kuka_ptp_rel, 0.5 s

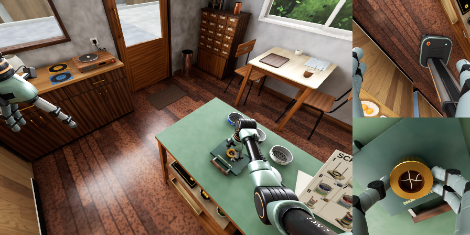R joints 27 9 65 8 -91 164, 556 -316 43, 0 0 -100, -98 -21 0, 54, tips 0 -36 146, 12 36 146, -12 35 146. L joints -5 143 117 -41 65 -73, 411 362 472, 0 0 -100, 0 -100 0, 126, tips 0 75 145, 12 -74 147, -12 -74 147. Torso joints 820. Base. Camera 134 0 782, 69 -1 -72, -2 -100 0

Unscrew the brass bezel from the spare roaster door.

R: PTP_REL {A1 0.14, A2 0.02, A3 -0.17, A4 0.04, A5 -0.03, A6 -19.53}
R: GRIP(34.5)
R: SET_thumb({thumb_x 0.0, thumb_y 28.3, thumb_z -9.8})
R: SET_index({index_x 0.0, index_y -19.9, index_z -4.8})
R: SET_middle({middle_x 0.0, middle_y -20.1, middle_z -4.9})
L: PTP_REL {A1 -0.06, A2 0.05, A3 -0.04, A4 0.05, A5 -0.03, A6 -0.04}
